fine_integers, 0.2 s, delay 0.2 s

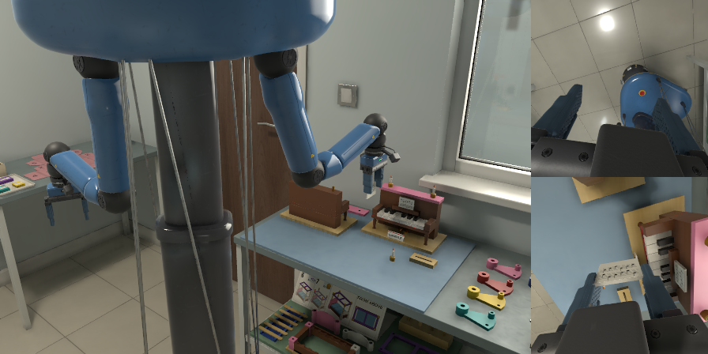R 327 -582 951, 3 -5 -100, 65 -76 6, 55. L 310 440 899, 0 0 -100, 30 -95 0, 94. Base. Camera -1088 -81 1563, 93 -8 -37, -9 -100 -1
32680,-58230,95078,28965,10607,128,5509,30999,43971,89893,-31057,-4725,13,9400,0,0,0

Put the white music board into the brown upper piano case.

41504,-51642,97400,22445,20253,231,4761,30990,43986,89890,-31068,-4727,10,9400,-6,-6,-2
